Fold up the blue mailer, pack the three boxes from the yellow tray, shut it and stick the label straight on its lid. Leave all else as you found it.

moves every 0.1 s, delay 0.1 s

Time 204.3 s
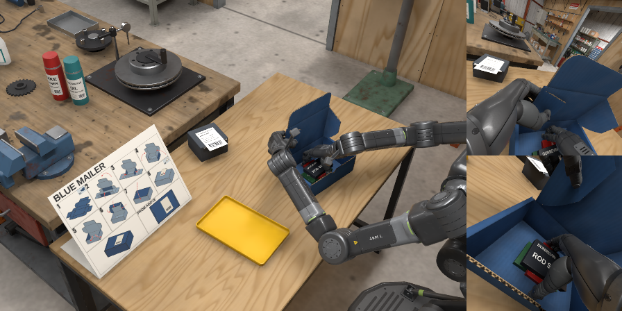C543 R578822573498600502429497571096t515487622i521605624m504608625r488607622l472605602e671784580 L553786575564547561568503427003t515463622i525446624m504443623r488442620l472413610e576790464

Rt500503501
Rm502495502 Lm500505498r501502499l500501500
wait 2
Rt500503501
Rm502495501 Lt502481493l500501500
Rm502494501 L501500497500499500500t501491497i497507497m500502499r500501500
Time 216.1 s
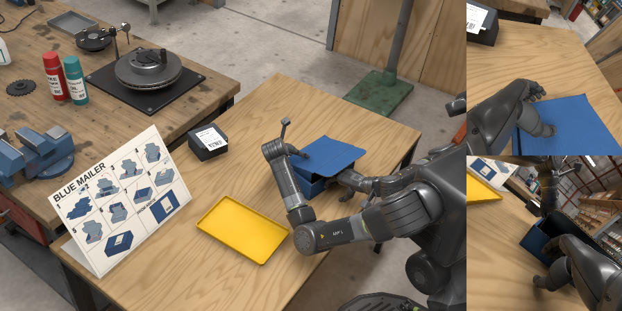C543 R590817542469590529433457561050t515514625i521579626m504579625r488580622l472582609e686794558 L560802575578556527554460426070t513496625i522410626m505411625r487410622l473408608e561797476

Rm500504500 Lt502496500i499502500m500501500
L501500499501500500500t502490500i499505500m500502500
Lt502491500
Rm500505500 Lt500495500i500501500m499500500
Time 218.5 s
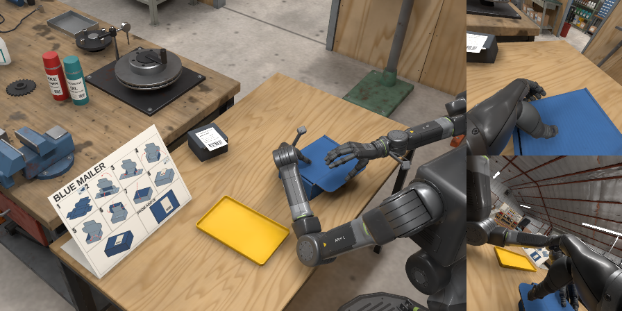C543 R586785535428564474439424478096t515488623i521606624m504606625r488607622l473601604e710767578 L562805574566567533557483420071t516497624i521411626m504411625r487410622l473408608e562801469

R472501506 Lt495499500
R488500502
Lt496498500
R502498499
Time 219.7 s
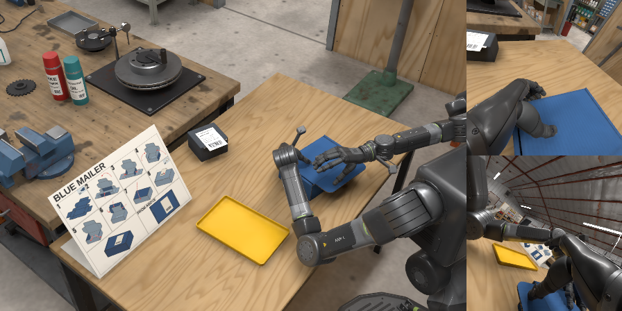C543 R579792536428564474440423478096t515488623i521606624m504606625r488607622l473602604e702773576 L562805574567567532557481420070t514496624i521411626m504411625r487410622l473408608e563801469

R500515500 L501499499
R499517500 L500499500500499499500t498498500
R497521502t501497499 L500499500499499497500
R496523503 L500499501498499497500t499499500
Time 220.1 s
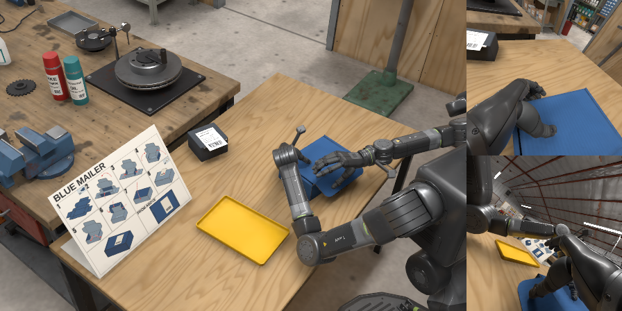C543 R579797536428565474439424478096t514491624i521606624m504606625r488607622l473602604e702777574 L562804574568566532558480421069t513495624i521411626m504411625r487410622l473408608e562801469

R496521503t502494498
R497519503t499493498 L500499500499500499500t502501500
R497518503t496492497e500518486 L500499499500500498500
R497512504t495493497 L499498500499499497500t502501500l499501500
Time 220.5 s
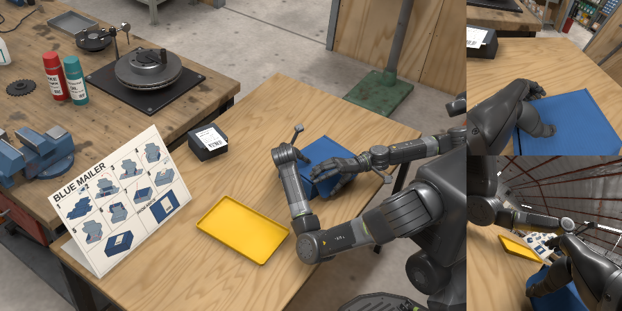C543 R578805537428565474439424478096t520489623i521606624m504606625r488607622l473602603e702783570 L562804574569565531557477421069t514495624i521411626m504411625r487410622l473408608e562801471

R496498505t494495498 L498497502496498493500
R495484508t494500499 L497496503493497489500l499502501
R493478509t494504501 L496496504492497487500l499499500
R492476511t493507502 L497496504492496486500r501501500l499500500
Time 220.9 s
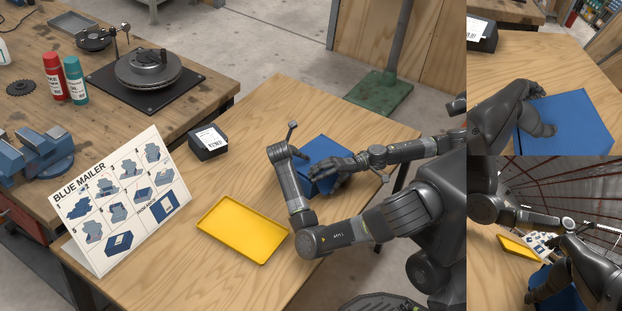C543 R576804539428565473439424479096t521482620i521606624m504606625r488607622l473602603e701784569 L560803575575559529556466425070t515495624i521411626m504410625r487409621l472408608e561799473

R490475512t489508502 L497496503493495486500r501501500l500502501
R489475513t494509502 L497497503493495486500r501502500
R488476514t492508502 L497498502494495488500r500501500l499501500
R488479513501498501500t498505501 L498498502496496492500
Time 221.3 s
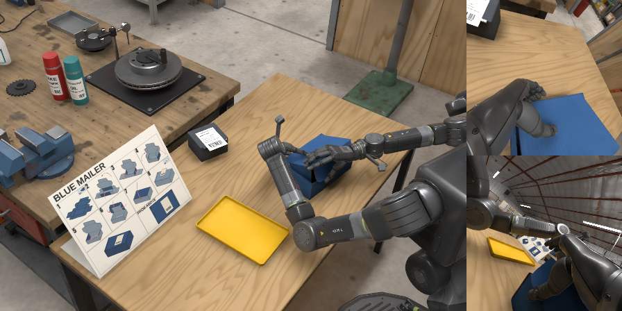C543 R572795544428565474439424479096t516489622i521606624m504606625r488607622l473602603e697776574 L559801577584547527552448432070t515496624i521411626m504411625r488410621l473409609e560796479

R490485510501495501500t496504501 L500499501498498496500
R493490507500491501500t503503501 Ll499500500
R498490502500487501500t500503501 L503501498501500502500t496499500l499499500
R501489498501486501500t501503501 L505501497503502505500t495499500
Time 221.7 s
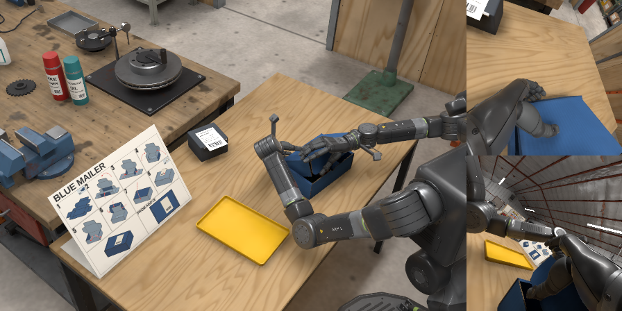C543 R569790547431564467441423474096t520489623i521606624m504606625r488607622l473603603e693771577 L558800577586543528550443435070t519496624i521411626m504411625r488410621l472409608e560794480

R502492498501491500500t499503501 L507503496505503509500t494499500l500502501
R502497499 L507503495506504512500t493499500l501502501
R503501498t496502500 L507502495506504512500
R505501495t494502500 L507503495505503511500t493499500
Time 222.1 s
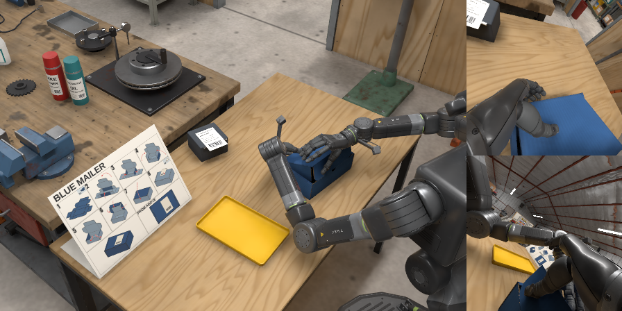C543 R570788546435565461444424467096t523491623i521606624m504606625r488607622l473603603e690768577 L559801576581551528553454429069t519495625i521411626m504411625r488410621l472409609e561796478

R510498490500503501500t494501500 L506505496503502507500t491501499l500499500
R515493488500505501500t494501500 L505506498502502505500t488500499
R519489490500506501500t495501500 L504506498504502508500t486499499
R520486495500507500500t497499500 L503502499507502511500
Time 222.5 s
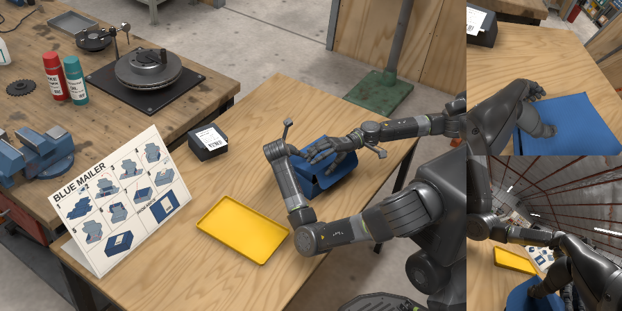C543 R574787542432564464443423470096t517493623i521606624m504606625r488607622l473603603e694769578 L561803575577557528555462425070t513496624i521411626m504411625r488410621l473409609e561798475

R523484500500509500500t499496500 L502503498508502512500
R528481504500510500500 L501502498508502513500t497499500
R533479507500512500500t500497500 L501503498508502513500t498499500
R532478508500512500500 L502504499507502511500t498498500
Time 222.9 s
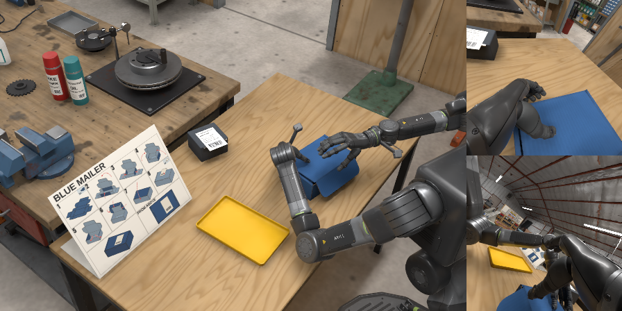C543 R584780543428564474440423478096t515489623i521606624m504606625r488607622l472603603e706764580 L561804575568566532558480421071t512497624i521411626m504411625r488410621l472409609e562800471

R519486504500507500500t500499500 L502505499505501506500t497497500
R506495501 L502505500502500503500
R500500500500500500500 Lt495496500
hold
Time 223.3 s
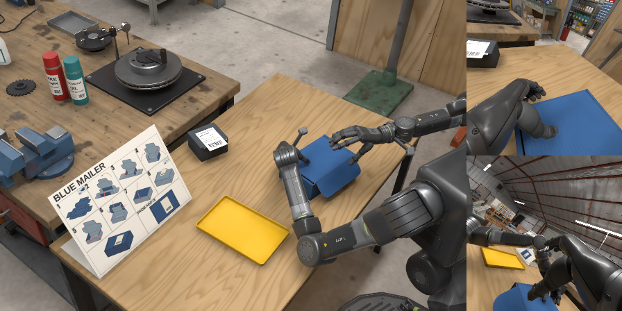C543 R591776545426564480438423483096t515488623i521606624m504606625r488607622l472603603e716759580 L560804575563569535558488419072t516498624i521411626m504411625r488410621l472409609e562801469

Lt494495500
R500499500 Lt494494500
hold
Lt494493500
Lt493493500
R500499501
Lt493492500
hold
R500500500
Lt493491500
hold
L499498502500499500500t492491500
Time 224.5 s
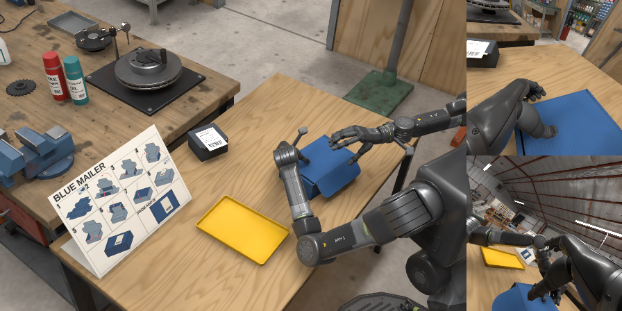C543 R591776545426564480438423483096t515488623i521606624m504606625r488607622l472603603e716759580 L561804575563569535557488419072t516498624i521411626m504411625r488410621l472409609e562801469

L495487503498499498500t492490500
R500499500 L490477501498499497500
L486471497499499497500t498496500
L483470490t500500501
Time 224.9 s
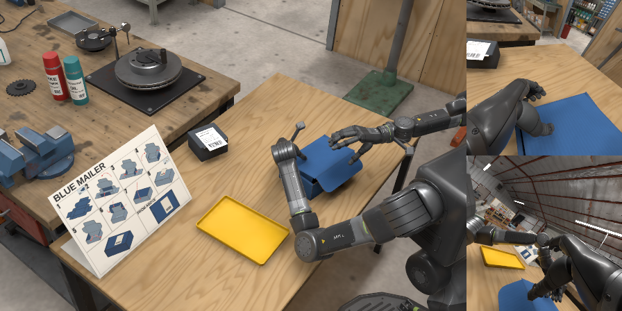C543 R591776546426564480438423484096t515488623i521606624m504606625r488607622l472603603e716759580 L559799576565568533558484420063t509489624i521411626m504411625r488410621l472409609e560799472

L481467485t503504500
L485475487t505507500
L493488494t505506500
hold
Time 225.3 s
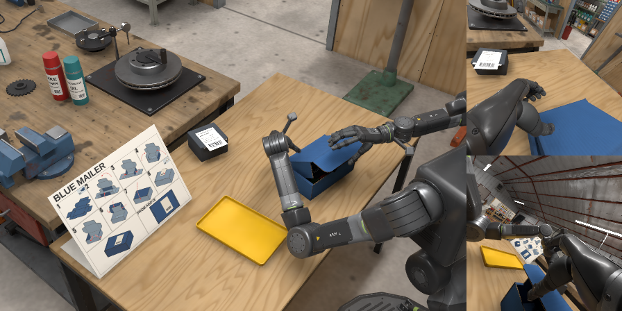C543 R591776545426564480438423483096t515488623i521606624m504606625r488607622l472603603e716759581 L552788571566567534558483420066t512492625i521411626m504411625r488410621l472409609e554794472

L501499500
hold
hold
hold
R501499498 L500499499
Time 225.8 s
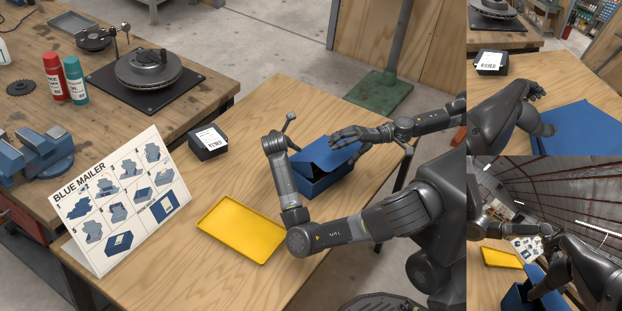C543 R591776545426564480438423484096t515488623i521606624m504606625r488607622l472603603e716759581 L551787571566567534558483420069t514495625i521411626m504411625r488410621l472409609e554794472

hold
hold
hold
R494491494500497500500 L503507505495498491500
R487484489500494500500 L505515511490495483500
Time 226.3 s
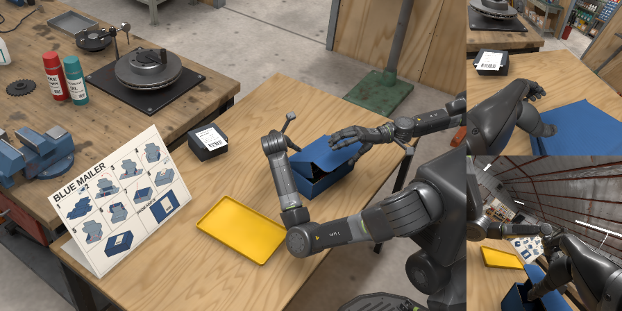C543 R591776545426564480438423483096t515488623i521606624m504606625r488607622l472603603e716759581 L551787571566567534558483420069t514495625i521411626m504411625r488410621l472409609e554794472

R485483488500493500500 L506519514488493479500
R486489491500495500500 L505518513489493479500
R486493494500497500500 L507517512489493480500
R485497496 L508516509490494482500
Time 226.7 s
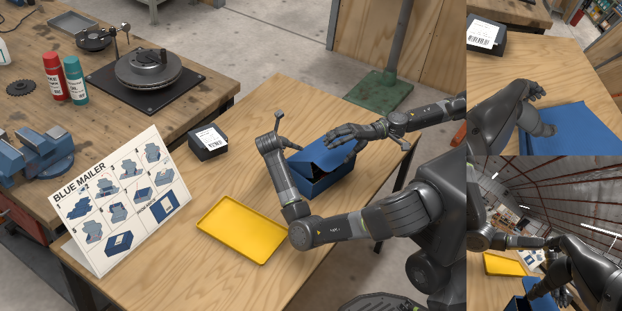C543 R585770541428564474439423479096t515488623i521606624m504606625r488607622l472603603e708754583 L553794576580552530556456430069t515495625i521411626m504411625r488410621l472409609e557793478

R483501498 L510514504493496488500
R482505499 L511511499497498494500
R489510498 L508506497499499498500
R498515497
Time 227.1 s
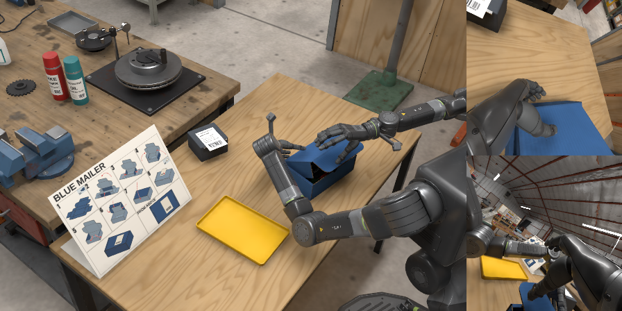C543 R578771540428564473440423478096t515488623i521606624m504606625r488607622l472603603e700754583 L557800579587539531550439439069t515495625i521411626m504411625r488410621l472409609e560794481

R504517496
R505518496
R504518496
R503518497
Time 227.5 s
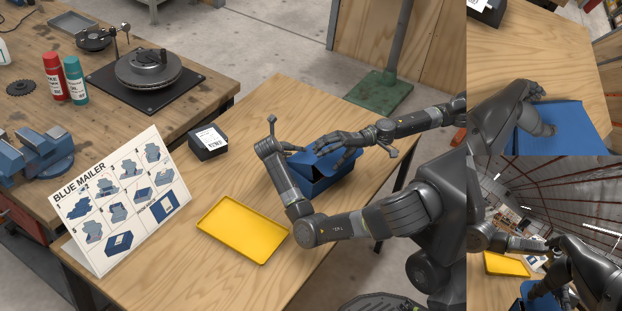C543 R578778539428564473440423478096t515488623i521606624m504606625r488607622l472603603e700761581 L558801578587539531550438439069t515495625i521411626m504411625r488410621l472409609e561795481

R502518498
R501518499
R499516501
R498512503
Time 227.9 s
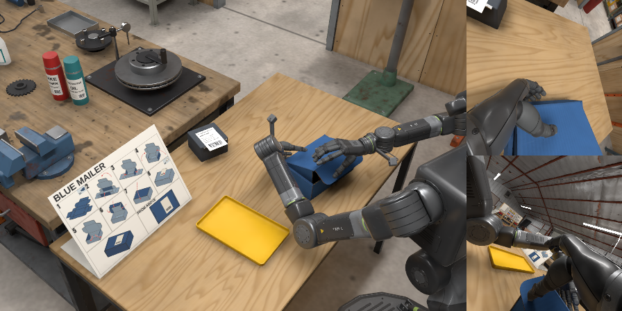C543 R578786538428564473440423478096t515488623i521606624m504606625r488607622l472603603e701768578 L558801578587539531550438439069t515495625i521411626m504411625r488410621l472409609e561795481

R495504506
R493496508
R491490510t498500500
R492488509
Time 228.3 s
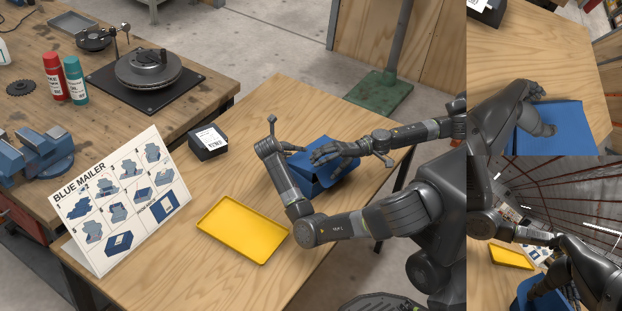C543 R576789541428564473440423478096t517488623i521606624m504606625r488607622l472603603e700770577 L558801578587539531550438439069t515495625i521411626m504411625r488410621l472409609e561794481

R495491506
Rt497500500
hold
Rt496500500
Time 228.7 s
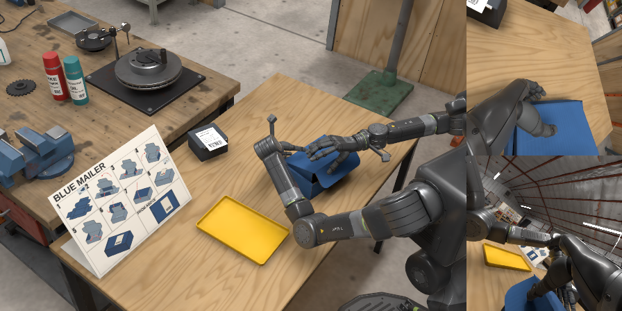C543 R574785543428564473439424478096t516487623i521606624m504606625r488607622l472603603e698767579 L558801578587539531550438439069t515495625i521411626m504411625r488410621l473409608e561794481

Ll500499500
R504501495 L502499499501501503500
R511505487 L504500498504503507500
R517510481 L505501496506505511500
R517514480 L506501495506506512500
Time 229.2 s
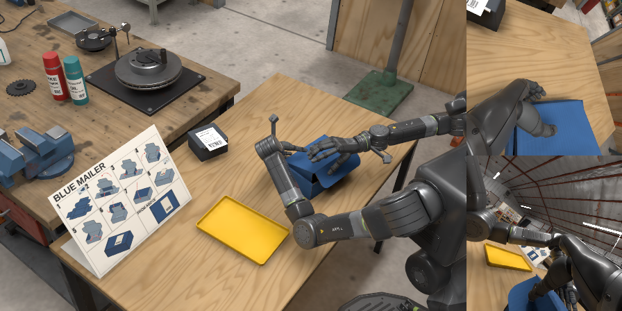C543 R576786541428564474439424478096t513488623i521606624m504606625r488607622l472603603e699768578 L558801578585542530551442437070t515496625i521411626m504411625r488410621l473409608e561795480

R514517482t501500500 L506501495506505512500
R511521487t502500500 L506501496507504512500
R508523492500499500500 L506502496507504513500
R504524496500497500500 L506502496507504513500
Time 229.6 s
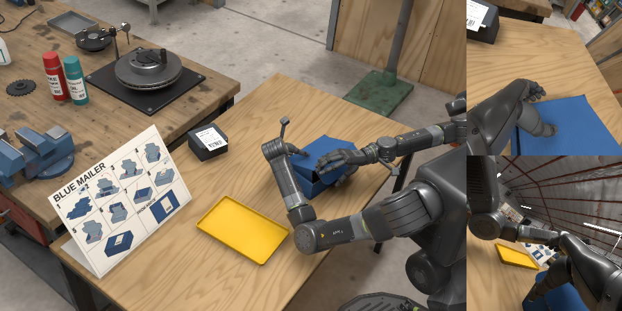C543 R581794534428564474440423478096t514488623i521606624m504606625r488607622l472603603e704775575 L560802576579554529555458428069t515495625i521411626m504411625r488410621l473409609e561797476

R500520499e500519488 L505502496505502509500
R496515504500498500500 L503501497503501504500t499501499
R495510506
R494504506 Lt498501499
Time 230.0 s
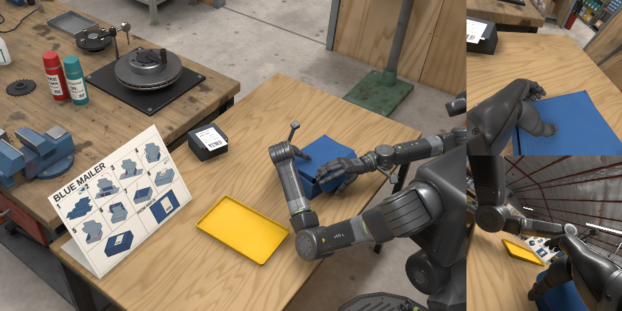C543 R582803534429564471440423476096t515488623i521606624m504606625r488607622l472603603e705783570 L562803575573562530557471423069t516495625i521411626m504411625r488410621l473409609e562799473

R494500506
R494499507 L500499500499499498500t497501500
R495496507 L499498501497499496500l499499500
R495490507 L498497502496498493500
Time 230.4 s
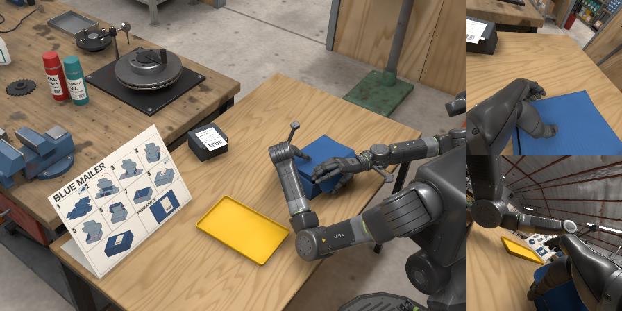C543 R579804537429564471440423476096t516487623i521606624m504606625r488607622l472603603e702784570 L562803575573561530557470423070t516496624i521411626m504411625r488410621l473409609e562799473

R495486506 L497497502495498492500t497500500
R495487505 L497497502496498492500
R496488505501501500500t497501500 L498498502497498493500t497499500
R496489505 L498498501497498494500t497499500l500501500
